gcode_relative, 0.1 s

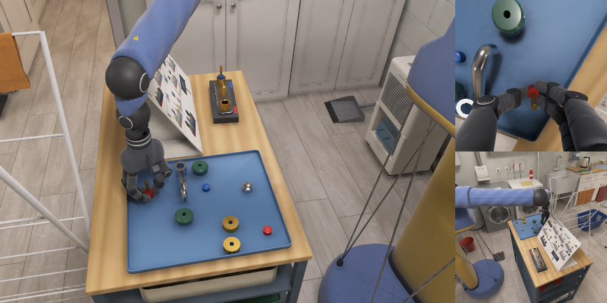R 844 -257 30, 0 0 -100, 98 21 0, 10, tips 0 -17 177, 15 16 178, -15 15 178. Camera 881 475 837, -24 -68 -69, -94 34 0

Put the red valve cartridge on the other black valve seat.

G91 G1 X0.0 Y0.0 Z0.0 A0.0 B0.0 C0.0 S0.0
